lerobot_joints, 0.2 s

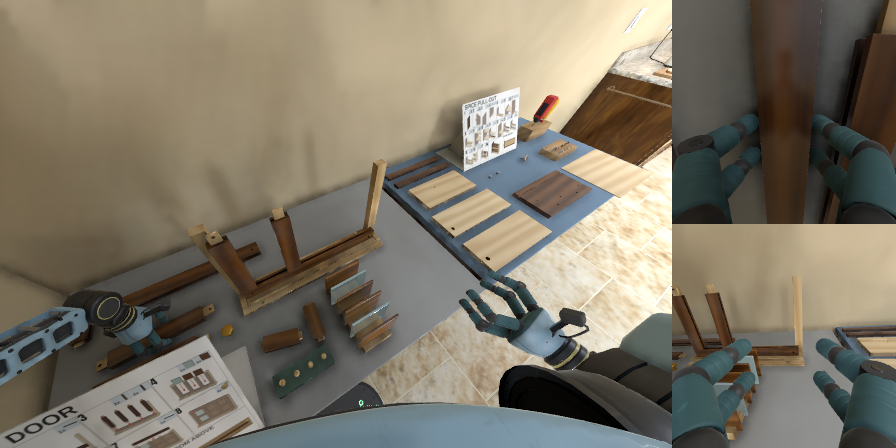R joints -44 119 -56 130 -102 -94 -107, 271 -340 1020, 89 44 -9, 44 -90 -7, 60, tips 19 -38 131, 19 38 131, -19 38 131, -19 -38 131. L joints 28 74 -64 87 75 -55 36, 372 460 777, 0 0 -100, -92 -38 0, 47, tips 19 32 131, 19 -32 131, -19 -32 131, -19 32 131. Torso joints 771. Base. Camera 128 -12 1467, 63 -10 -77, -16 -99 0
{"right_j1.pos": -44.3, "right_j2.pos": 119.2, "right_j3.pos": -56.3, "right_j4.pos": 129.9, "right_j5.pos": -102.3, "right_j6.pos": -94.2, "right_j7.pos": -107.1, "right_grip.pos": 54, "right_thumb_x.pos": 19.0, "right_thumb_y.pos": -38.1, "right_thumb_z.pos": 130.7, "right_index_x.pos": 18.6, "right_index_y.pos": 38.0, "right_index_z.pos": 130.9, "right_middle_x.pos": -18.6, "right_middle_y.pos": 38.4, "right_middle_z.pos": 131.1, "right_ring_x.pos": -18.6, "right_ring_y.pos": -38.1, "right_ring_z.pos": 130.9, "left_j1.pos": 27.7, "left_j2.pos": 74.4, "left_j3.pos": -64.1, "left_j4.pos": 87.4, "left_j5.pos": 75.2, "left_j6.pos": -54.8, "left_j7.pos": 36.3, "left_grip.pos": 42, "left_thumb_x.pos": 18.8, "left_thumb_y.pos": 31.9, "left_thumb_z.pos": 131.2, "left_index_x.pos": 18.6, "left_index_y.pos": -31.5, "left_index_z.pos": 131.2, "left_middle_x.pos": -18.6, "left_middle_y.pos": -31.8, "left_middle_z.pos": 131.1, "left_ring_x.pos": -18.6, "left_ring_y.pos": 32.4, "left_ring_z.pos": 131.2, "t1.pos": 771.1, "forward.pos": 0.0, "left.pos": 0.0, "turn_left.pos": 0.0}

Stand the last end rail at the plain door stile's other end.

{"right_j1.pos": -44.3, "right_j2.pos": 119.2, "right_j3.pos": -56.3, "right_j4.pos": 129.9, "right_j5.pos": -102.3, "right_j6.pos": -94.2, "right_j7.pos": -107.1, "right_grip.pos": 54, "right_thumb_x.pos": 18.9, "right_thumb_y.pos": -38.7, "right_thumb_z.pos": 131.4, "right_index_x.pos": 18.6, "right_index_y.pos": 38.1, "right_index_z.pos": 130.9, "right_middle_x.pos": -18.6, "right_middle_y.pos": 39.1, "right_middle_z.pos": 131.0, "right_ring_x.pos": -18.6, "right_ring_y.pos": -38.8, "right_ring_z.pos": 130.8, "left_j1.pos": 27.7, "left_j2.pos": 74.4, "left_j3.pos": -64.1, "left_j4.pos": 87.4, "left_j5.pos": 75.2, "left_j6.pos": -54.8, "left_j7.pos": 36.3, "left_grip.pos": 35, "left_thumb_x.pos": 18.8, "left_thumb_y.pos": 27.0, "left_thumb_z.pos": 131.2, "left_index_x.pos": 18.6, "left_index_y.pos": -26.6, "left_index_z.pos": 131.2, "left_middle_x.pos": -18.6, "left_middle_y.pos": -26.9, "left_middle_z.pos": 131.1, "left_ring_x.pos": -18.6, "left_ring_y.pos": 27.5, "left_ring_z.pos": 131.2, "t1.pos": 771.1, "forward.pos": 0.0, "left.pos": 0.0, "turn_left.pos": 0.0}
